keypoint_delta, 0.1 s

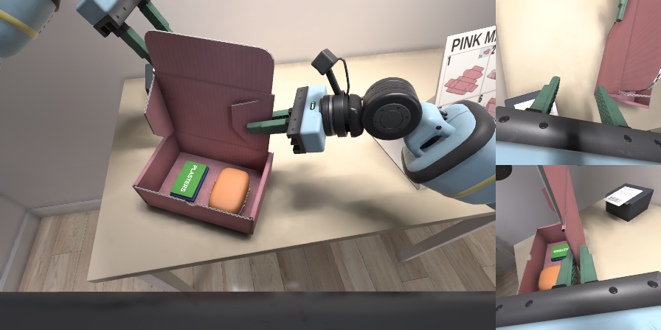R 15 322 305, -88 40 23, 26 1 97, 7. L -152 246 420, 52 85 -3, -24 11 -96, 56. Base. Head 0 56. Camera 1275, 0 83 56, 100 0 0

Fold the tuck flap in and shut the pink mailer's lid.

R501500500500500504498500495 L569460489463521519464516518 B500500500 E501500
